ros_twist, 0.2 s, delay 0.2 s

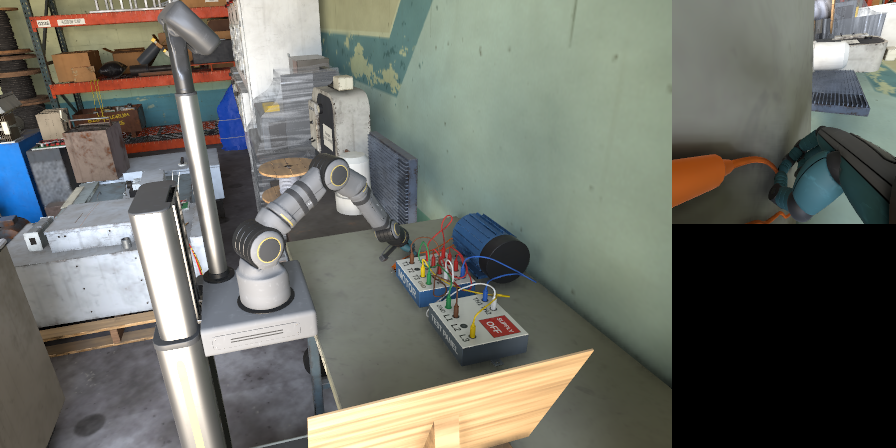R 587 267 3, 68 -10 -73, 14 99 0, 0, tips 15 34 90, 16 44 92, 5 37 56. Base. Camera 39 -1062 764, 18 89 -41, 97 -23 -6

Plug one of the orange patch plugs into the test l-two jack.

twist: {linear: {x: -0.004, y: 0.001, z: 0.079}, angular: {x: 0.00, y: 0.00, z: 0.00}}
gripper: {position: 0.000}
thumb: {thumb_x: 0.000, thumb_y: 0.000, thumb_z: 0.000}
index: {index_x: 0.000, index_y: 0.000, index_z: 0.000}
middle: {middle_x: 0.000, middle_y: 0.005, middle_z: -0.005}
cmd_vel: {linear: {x: 0.000, y: 0.000}, angular: {z: 0.00}}
